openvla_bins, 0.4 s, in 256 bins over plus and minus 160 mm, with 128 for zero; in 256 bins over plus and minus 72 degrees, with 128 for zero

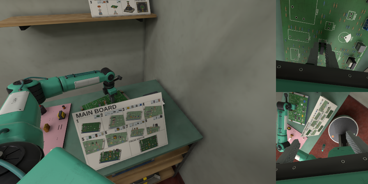R 118 -243 198, -13 65 75, 86 45 -24, 110. L -186 54 863, -1 76 65, 59 53 -61, 16. Base. Camera 1443, 0 -76 -65

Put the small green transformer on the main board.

128 128 128 128 128 128 255 128 129 130 128 128 128 20 128 128 128
